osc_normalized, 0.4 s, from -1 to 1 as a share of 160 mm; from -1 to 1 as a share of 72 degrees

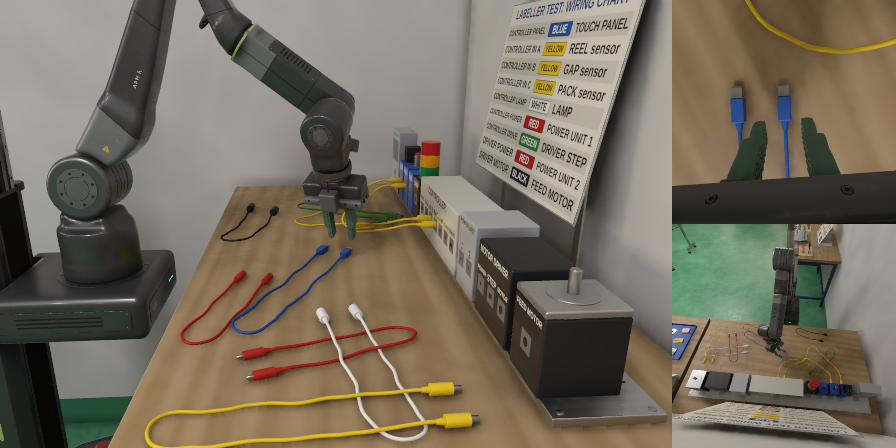R 530 -25 909, 14 31 -94, 91 -41 0, 30. Base. Camera 455 -1025 1242, 6 95 -30, 100 -7 -1

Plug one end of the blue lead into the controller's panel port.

[0.031, 0.069, -0.218, 0.001, 0.002, -0.024, 0.45, 0.000, 0.000, 0.000]
